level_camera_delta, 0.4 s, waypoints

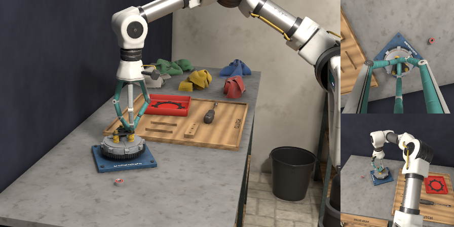R -103 502 1282, 0 100 -1, -86 0 -51, 1, tips 0 -5 197, 7 -1 198, -1 8 198. Base. Camera 609, 1 34 94, 100 -2 0

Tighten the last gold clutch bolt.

R500499500500500500522t500482502i512512501m482504501
